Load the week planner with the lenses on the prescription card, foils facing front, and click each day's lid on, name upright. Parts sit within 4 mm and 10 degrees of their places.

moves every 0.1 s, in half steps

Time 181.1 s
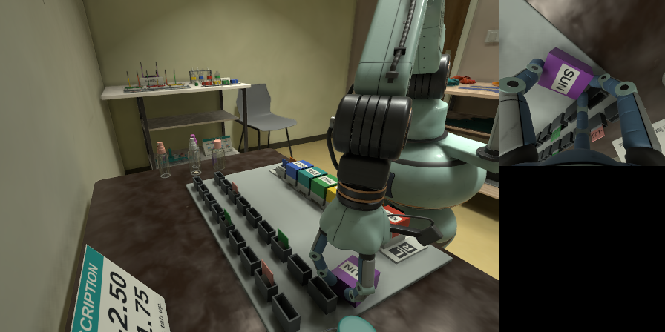C524 R535582323500600500419500441055t500434649i516511647m484511647e572464379

Rt500514501i500498500m500498500
Rt500516501i500496499m500496500
Rt500518500i500493498m499493499
Rt500519501i500490498m500490499
Rt500519500i498490497m502490498
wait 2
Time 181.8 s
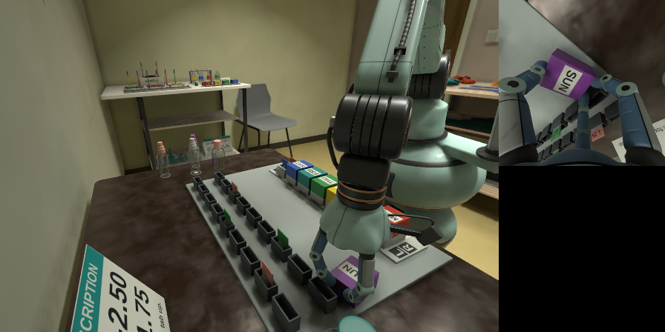C524 R535582323500600500419500441053t500439649i517513647m483513647e572464379

R500468500t500516498i500493499m500493498
R499434503t500518498i500490499m500490497
R500416513t500521498i500486498m500487496
R497420530t500528497i499483497m500483495
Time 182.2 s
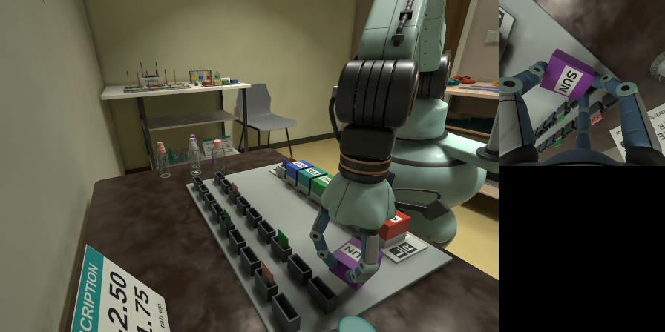C524 R535570325500600500419500441053t500439647i517513647m483513647e575457384

R494446559500502500500t500533497i498482496m502482495
R490480588502504499500i497481495m503482496
R490496601502506499500
R489500604502506499500
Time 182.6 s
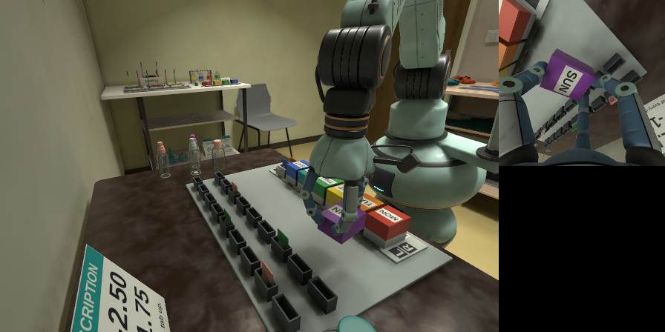C524 R533563342500600500418500443053t500440647i517513648m483513647e576447395

R491500603502506499500
R491500603502506499500
R491500603
R490500601502504499500
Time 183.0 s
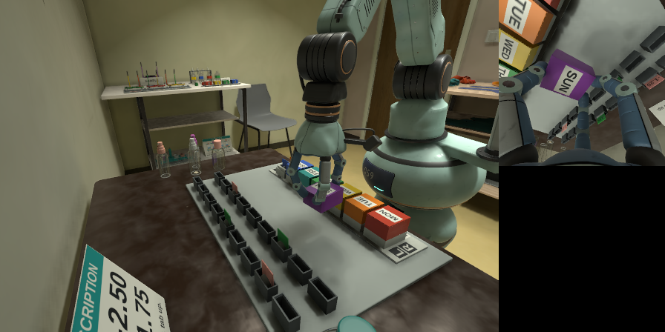C524 R531563364500600500416500446053t500440647i517513648m483513647e577440407

R490500601502506499500
R489500604502506499500
R491500603502506499500
R491500603502506499500
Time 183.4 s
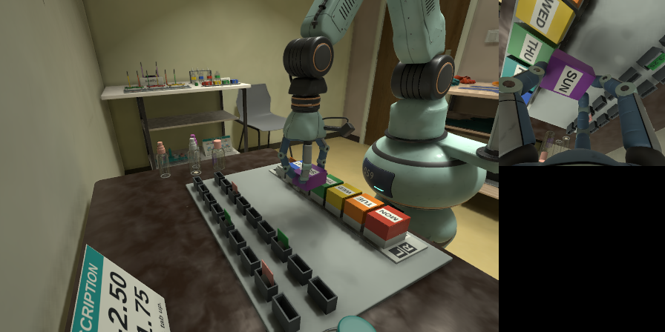C524 R529563387501600500413501450053t500440647i517513648m483513647e578436418

R491500603502506499500
R490500601503506501500
R490500601503506501500
R489500604502506499500
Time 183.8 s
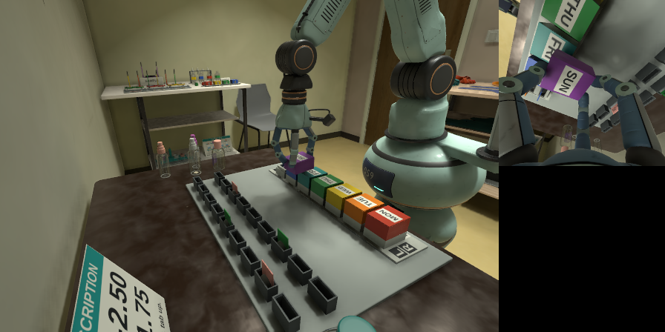C524 R527563410501600500411501454053t500440647i517513648m483513647e579434427

R489500604502506499500
R490502601
R493512584503504501500
R495520565
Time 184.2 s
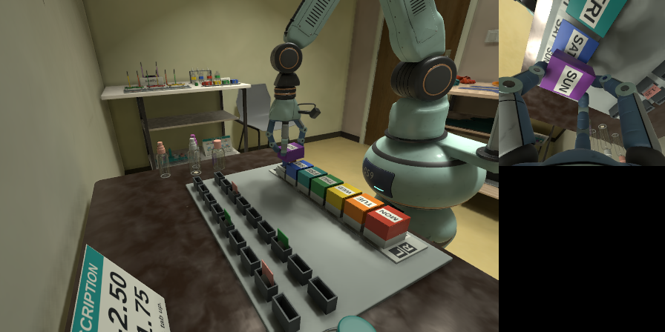C524 R525564431501600500410501457053t500440647i517513648m483513647e578434434

R496514536
hold
R500500500
hold
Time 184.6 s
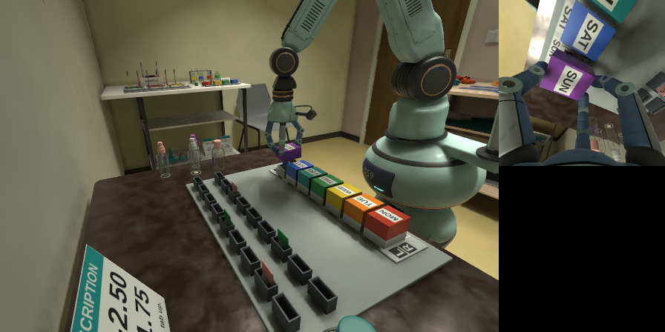C524 R524566436501600501409502458053t500440647i517513648m483513647e577434436

R500502500
R504516500496500504500
R507530501490500512500
R505530502
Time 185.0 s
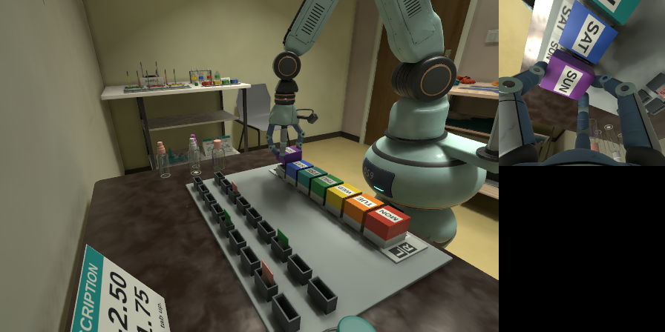C524 R525568436499600498409498458053t500440647i517513648m483513647e576435436

R503524501
R500520500
R500520500
R500520500
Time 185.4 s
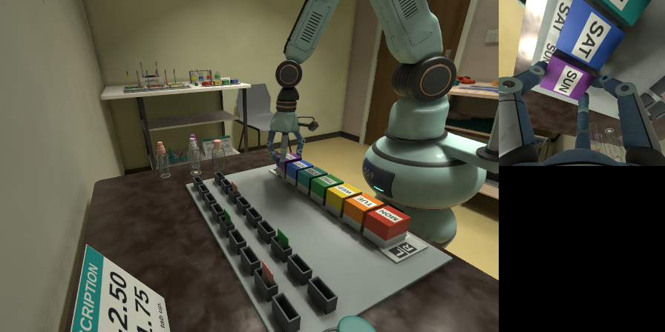C524 R525574436496600497409495458053t500440647i517513648m483513647e572437437

R500520500
R500522500
R500524500
R500518500
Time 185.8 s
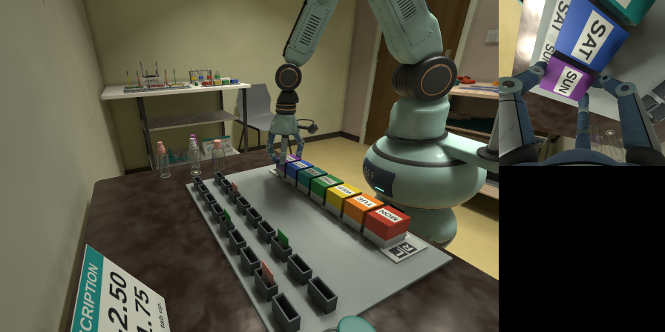C524 R525576436497600497409496458052t500439647i516513647m484513646e570438436

R502510499
R502504499
R502498499
R500498500
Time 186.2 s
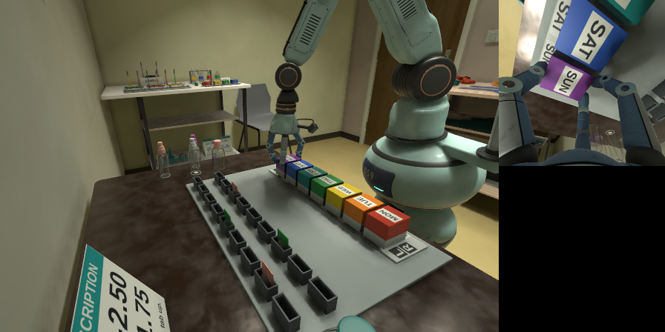C524 R525575436497600497409496458053t500440647i517513648m484513647e571438437

R500498500
hold
hold
Rt500517500i500498500m500498500
R500500500t500501500i499500500m501500500
